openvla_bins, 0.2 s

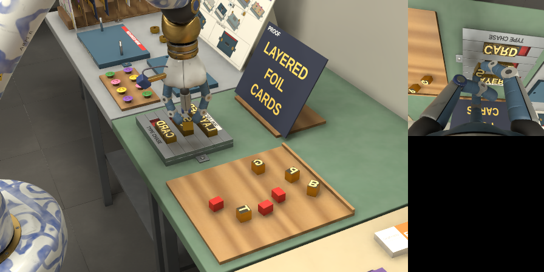R -34 -34 1194, 4 84 54, -1 -54 84, 28, tips 0 29 103, 17 9 147, -16 10 147. Base. Camera 689, -4 -84 -54

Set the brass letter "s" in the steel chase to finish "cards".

100 116 153 125 91 103 24 128 128 128 128 128 128 128 128 128 128 128 128
